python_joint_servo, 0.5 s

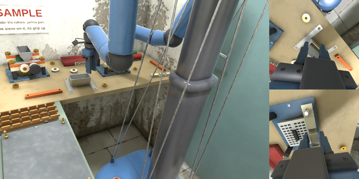R joints -30 14 80 0 -94 119, 465 5 81, -1 0 -100, -100 -1 1, 32. L joints -2 -10 112 0 -102 -144, 370 208 103, 0 0 -100, -57 82 0, 34. Torso joints 797. Base. Camera -526 539 572, 70 -49 -51, -51 -85 12
right.servo_j([-0.519, 0.248, 1.394, 0.004, -1.646, 2.077])
right.gripper.move(0.032)
left.servo_j([-0.027, -0.179, 1.956, 0.000, -1.777, -2.507])
left.gripper.move(0.034)
torso.move(0.797)
base.move(0.000, 0.000, 0.000)

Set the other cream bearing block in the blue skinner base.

right.servo_j([-0.463, 0.169, 1.706, 0.000, -1.873, 1.978])
right.gripper.move(0.037)
